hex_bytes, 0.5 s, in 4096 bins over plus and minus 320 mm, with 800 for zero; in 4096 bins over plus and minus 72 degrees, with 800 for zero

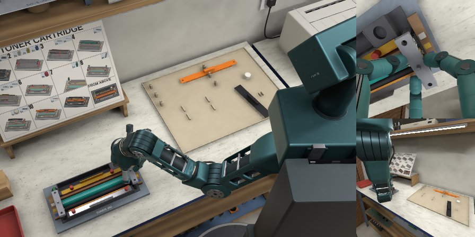R -133 1172 649, 0 100 1, 84 0 -54, 28, tips 0 -22 151, 18 11 152, -22 13 150. Base. Camera 1252, 2 80 60, 100 -3 0

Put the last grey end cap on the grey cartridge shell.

80580085081B8117E2E98800800800800800800800800800800800800
